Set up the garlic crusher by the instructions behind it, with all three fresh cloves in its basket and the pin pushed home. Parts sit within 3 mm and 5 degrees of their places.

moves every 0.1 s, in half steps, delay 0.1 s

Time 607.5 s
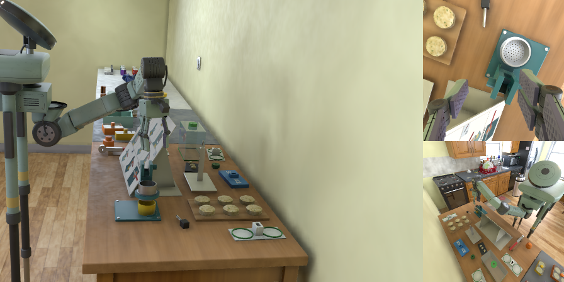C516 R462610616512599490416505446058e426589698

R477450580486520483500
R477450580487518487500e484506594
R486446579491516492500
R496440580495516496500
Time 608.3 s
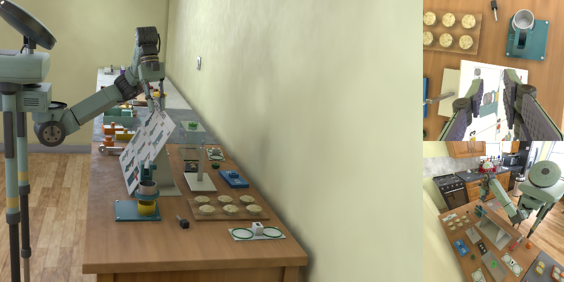C516 R458586649523593472406514468025e418587731

R505482519
hold
hold
hold
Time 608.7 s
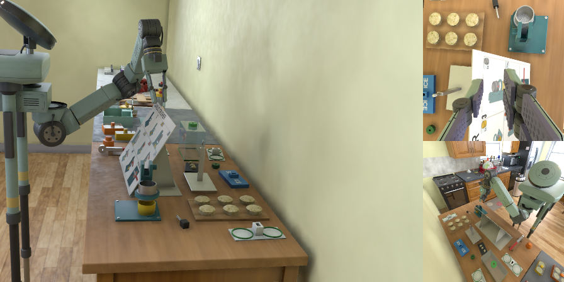C516 R458581654522593471406514470025e417585732

hold
hold
B503504501
B508512502
B514521503
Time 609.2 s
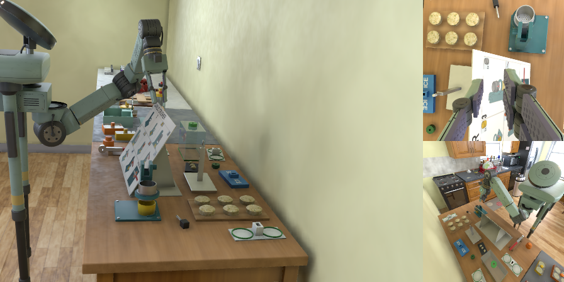C516 R459581654523593472406514470025e417585733

B518529503
B522535504
B524537505
B525538506
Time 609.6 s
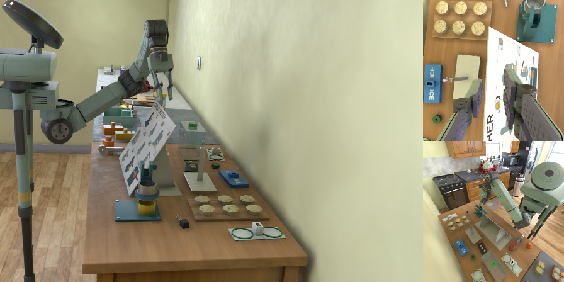C516 R463581669523593472406514469025e421585746

B523537505
B521533504
B517528503
B513520503
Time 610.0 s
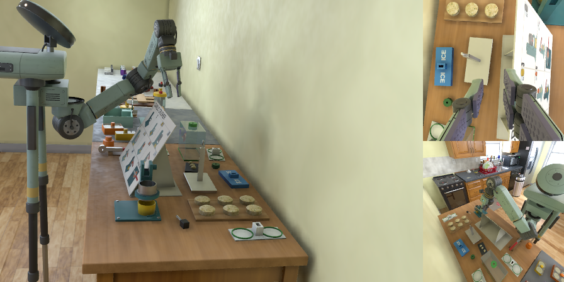C516 R469581689523593472406514468025e426585766

B507511502
hold
hold
R499500499
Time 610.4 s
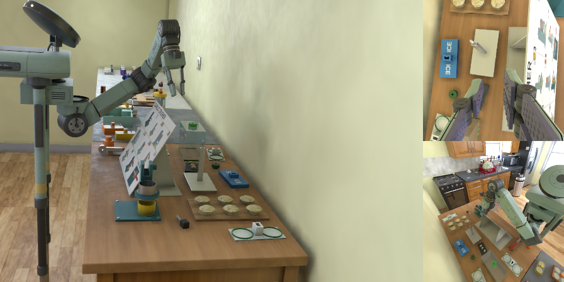C516 R472581697523593472407514467025e428585773

hold
hold
hold
hold
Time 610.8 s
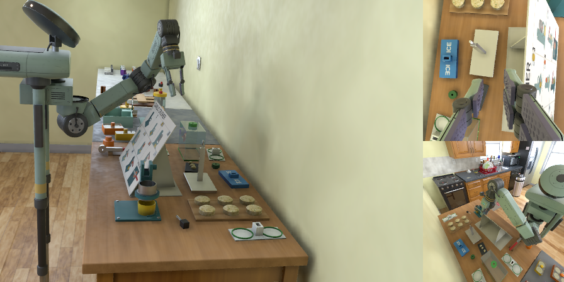C516 R472581696523593472407514467025e428585773

R505522510502508504500
R512546519503518508500
R522566530506526514500
R523576534508530515500e515540519
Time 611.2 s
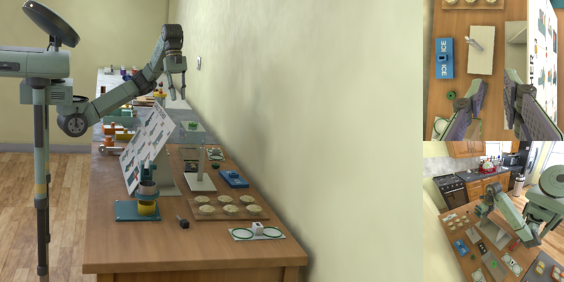C516 R473587699517594472404510475025e429588774

R525582538511532515500e508534521
R531582541511534512500e501522520
R536582543512534511500e502518513
R542582543513534509500e503512505
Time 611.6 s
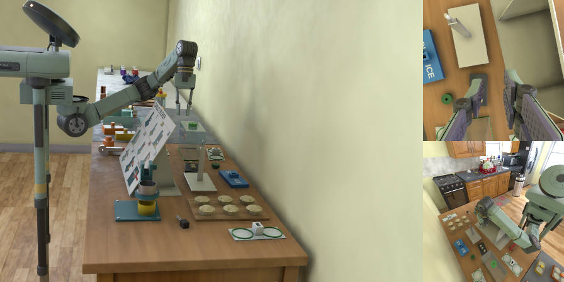C516 R479605707501597477400501500025e431596778

R548582545516532506500e506510500
R550578550516530503500e511518497
R543584554520530505500e508516497
R529586555523528507500e503508500
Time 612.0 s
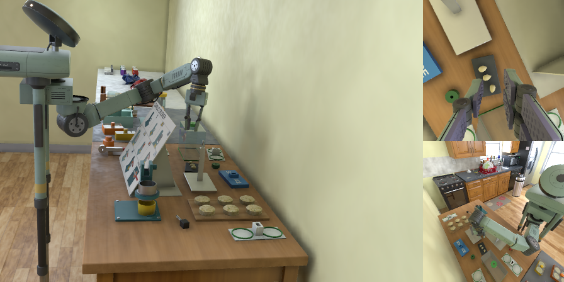C516 R489622717492599489403495523025e433599779

R517590556525522509500e503508503
R506590553523518510500e499502504
R501576538517512508500e497502506
R498554520510506504500
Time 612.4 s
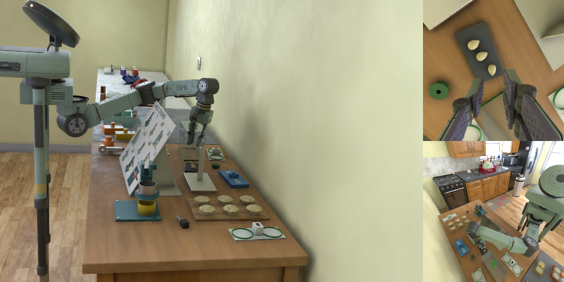C516 R492641729484599507408483536025e433601779

R500526506
hold
R500500500500500500500
hold
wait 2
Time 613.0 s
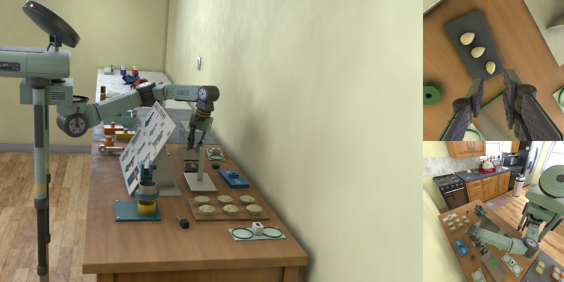C516 R492646730484598510409481537025e433602780

R497518497500504500500
R496536496500508500500
R494554495499508501500
R493558493499508501500
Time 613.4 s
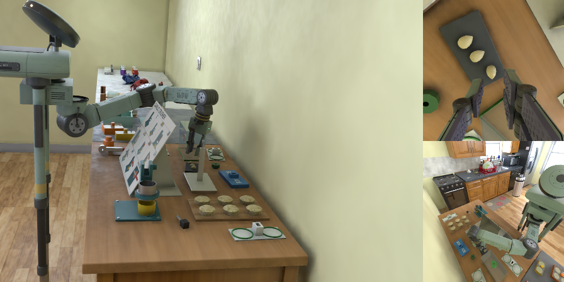C516 R492651729484598511410481540025e433604781

R493550496
R494532500
R497518503
R499506501499502499500
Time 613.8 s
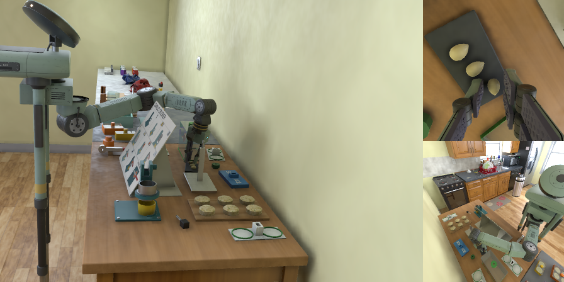C516 R490661729484598511412481543025e434609783

hold
R500500500500500500487
hold
hold
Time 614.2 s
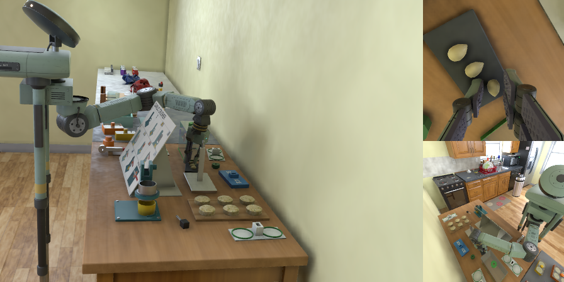C516 R490661729484598511412481543023e434609784

hold
hold
hold
R500500500500500500497
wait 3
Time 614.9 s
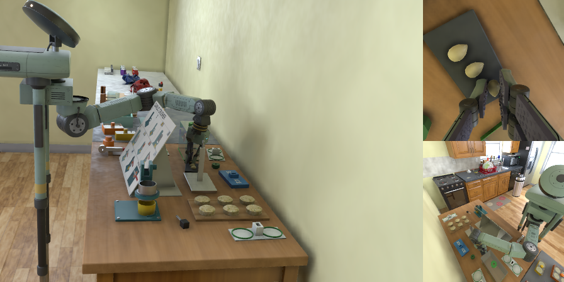C516 R490661729484598511412481543014e434609784

hold
R500470497499498499500
R500440492496494499500
R495414479491484498500
R491404465490476496500
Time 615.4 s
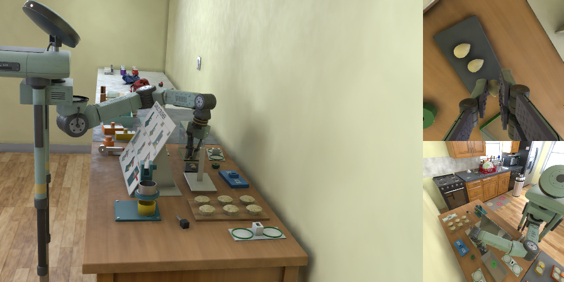C516 R490653728484598508410483541014e433607783

R489400455487472494500
R486400450485468492500
R486406450484466491500
R486410447482466490500
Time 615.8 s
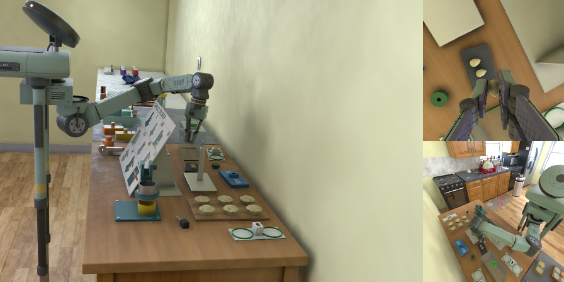C516 R487632718489599495403490521014e431598780

R486412444485466489500
R484412440485468490500
R481412435487470488500e493470478
R478416432489472488500e507486471
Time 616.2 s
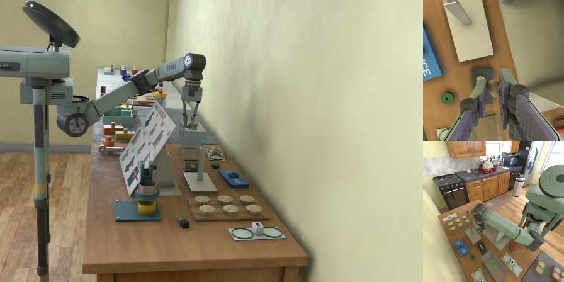C516 R484613706500599483400500498014e427589778

R476424428491476489500e511488461
R473430425492480491500e506476454
R467436420494484492500e510480444
R464442414495488493500e509478436
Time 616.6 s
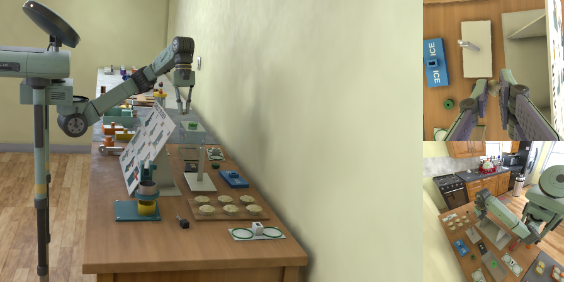C516 R479596690511597478402507481014e429585770

R462456407497492497500e506476427
R462464402499492499500e508480419
R466480397500492500500e515494411
R471494394500492500500e513500407
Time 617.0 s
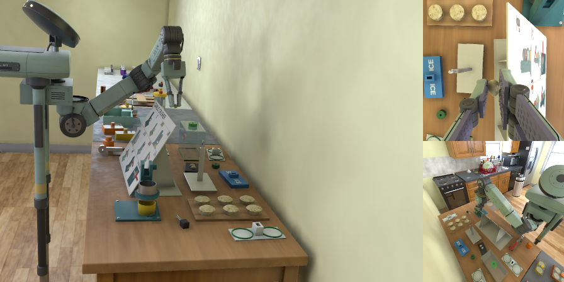C516 R471587671515596477404508474014e430580754

R476512395503492500500e509504406
R477522396504492501500e502506408
R483532396503492503500
R487542397503490503500
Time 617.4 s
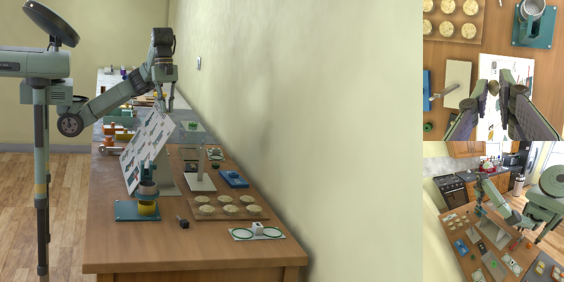C516 R466590648515597481405508468014e432580734

R490550403503490503500
R489554404504490504500
R489556407503492505500
R488560409503492505500
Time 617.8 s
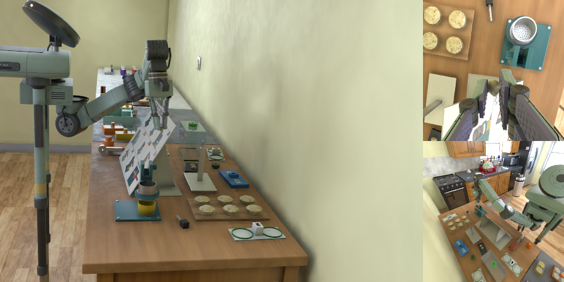C516 R463600628513598485408506462014e430583714

R485568412503492505500
R481574419503490505500
R481580432502492504500
R481584446502494504500
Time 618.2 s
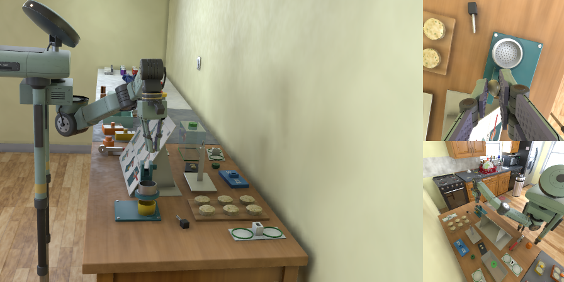C516 R460613611509599489410503457014e426590695

R487574467502496504500
R492556482
R497528495
hold
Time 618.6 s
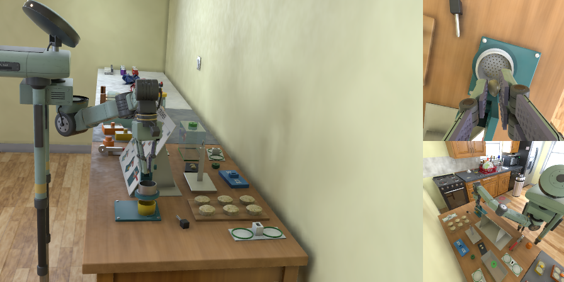C516 R457629603507599490411502454014e427598690

hold
hold
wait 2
R510514498
R518528498
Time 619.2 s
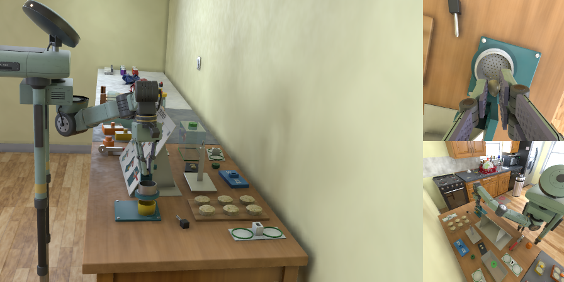C516 R457629603507599490411502454014e427598691

R515532498
R507526501
R501516501
hold
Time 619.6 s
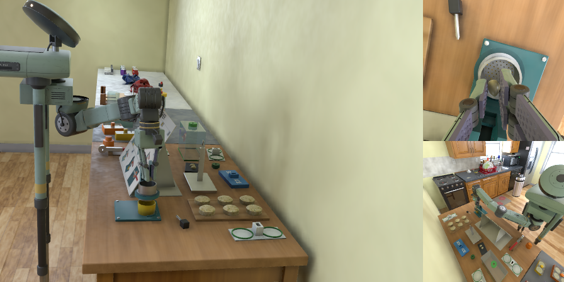C516 R459635603507599490411502454014e429601691

hold
hold
R500500500500500500508
hold
hold
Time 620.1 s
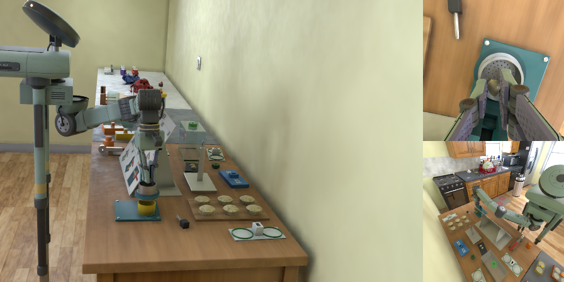C516 R459636603507599490411502454014e429601691

hold
hold
hold
hold
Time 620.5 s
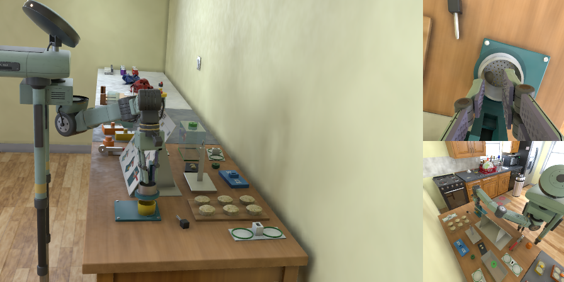C516 R459636603507599490411502454022e429601691

hold
hold
R501470501
R502440504500500497500
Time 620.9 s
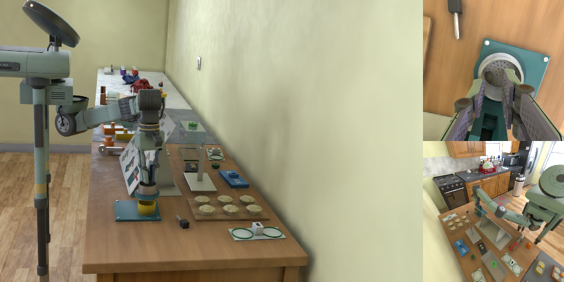C516 R459636603507599490411502454022e429601691

R500418506500500494500
R502410513500500492508
R506412532498500490500
R507418555498500490500
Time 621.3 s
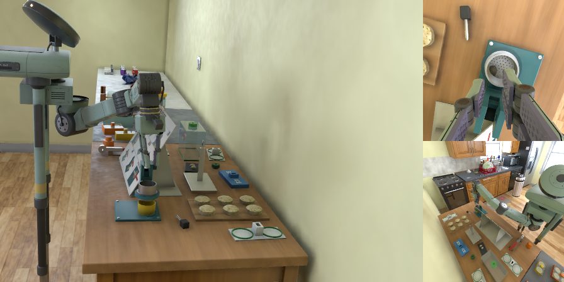C516 R460620604510599490411504454022e423594689

R508428575497500492500
R508434585497502492500
R509442592498504493500
R510446597498504496500
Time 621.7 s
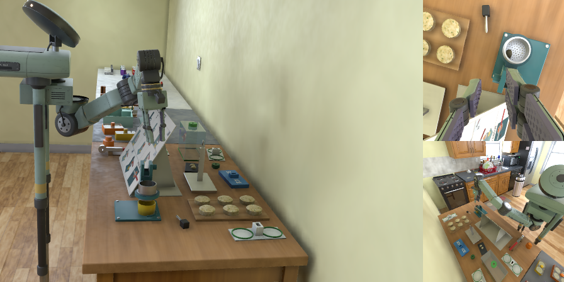C516 R461604619517598487412510454030e427585704

R508452596498502496500e519486590
R508452599498502496500e519494587
R513456600498504496500e513496584
R517458604498504496500e508496585
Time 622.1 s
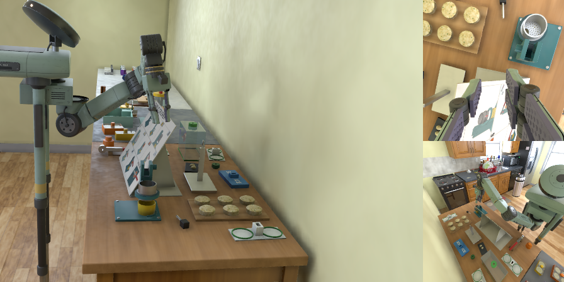C516 R463593639522596485411513456030e431581723

R522464605498502496500e505496582
R524472602500502497500
R533482604
R541494601501500499500
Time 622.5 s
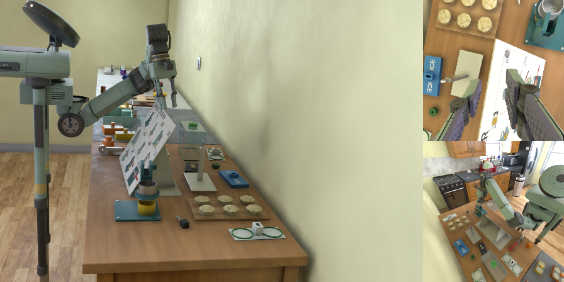C516 R467585661525595483411516458030e432580741

R552512592503500500500
R559530587506500500500
R557548578507500504500
R552562574506504505500
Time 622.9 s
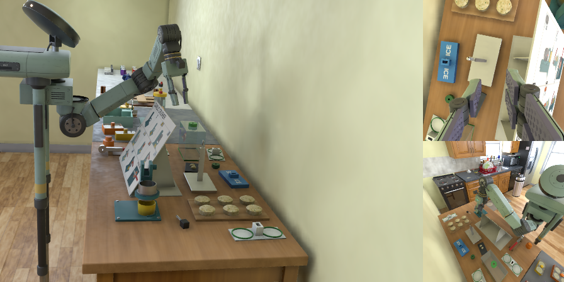C516 R477587681525595484411517458030e432583756

R544572568506508508500
R536580567505510510500
R529584564506512511500
R522590563505514512500e499542552
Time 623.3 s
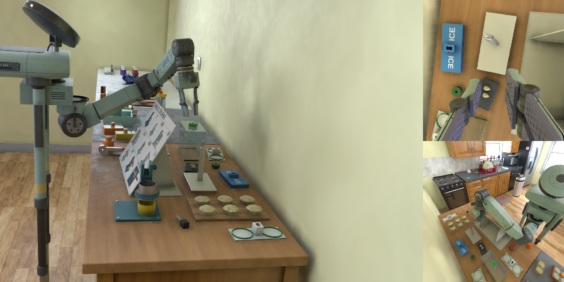C516 R486600694520597487408514462030e435593767

R516592560505516512500e496538550
R512592559506518514500e490530547
R510594557506518514500e491528543
R509594556506518514500e492532539
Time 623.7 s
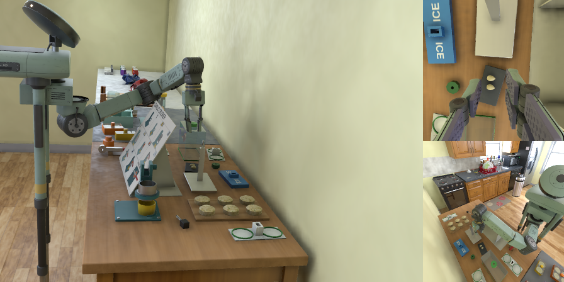C516 R491621708509599489403506475030e434601777

R509594553505518512500e489522533
R507592549505516512500e490522529
R505574537505510507500
R502554518503506503500
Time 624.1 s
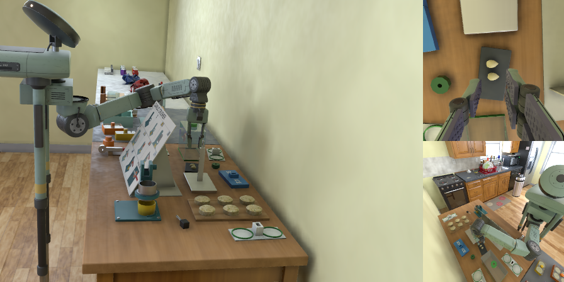C516 R493641720498600493401497487030e432606785

R502528507501504501500
hold
R500500500
hold
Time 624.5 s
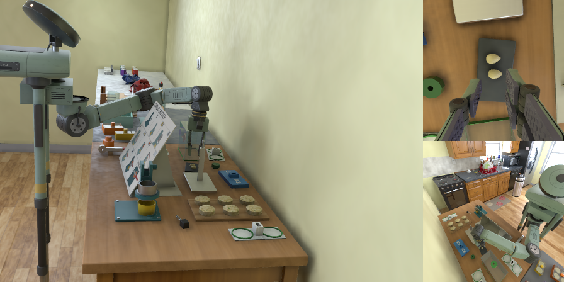C516 R493649722496600494401496491030e432610787

R500504500
R499526499503498500500
R497552497
R498560496
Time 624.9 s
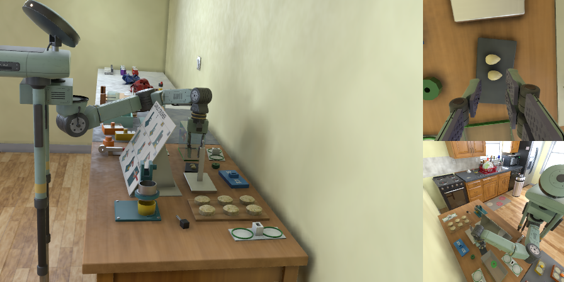C516 R493652722497600495401496490030e432611787

R498552496
R499530499
hold
R500500500
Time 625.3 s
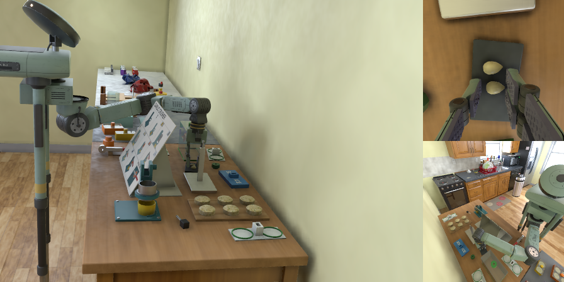C516 R492661722497600495401496490030e432616788

R499500499500500500486
hold
R500500500
hold
hold
